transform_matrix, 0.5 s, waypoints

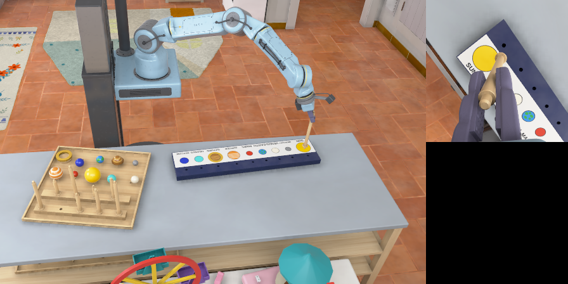R 655 -466 214, 40 -16 -90, -37 -93 0, 11. Camera 27 -1695 1199, 15 75 -65, 99 -15 5
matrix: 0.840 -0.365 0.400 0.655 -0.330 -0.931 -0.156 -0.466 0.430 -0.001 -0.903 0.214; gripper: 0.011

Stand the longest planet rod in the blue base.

matrix: 0.841 -0.365 0.399 0.671 -0.325 -0.931 -0.167 -0.479 0.433 0.011 -0.901 0.185; gripper: 0.000
